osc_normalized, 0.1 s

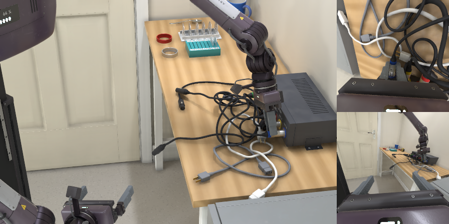R 411 -44 111, -34 93 -15, 91 36 22, 110. L 568 496 46, 36 -17 -92, -66 65 -38, 17. Camera 1127 -755 992, -50 67 -55, 80 60 0

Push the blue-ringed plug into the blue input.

[0.003, 0.003, -0.001, 0.000, 0.000, 0.000, -1.00, -0.011, -0.009, 0.003, 0.000, 0.000, 0.000, 1.00]
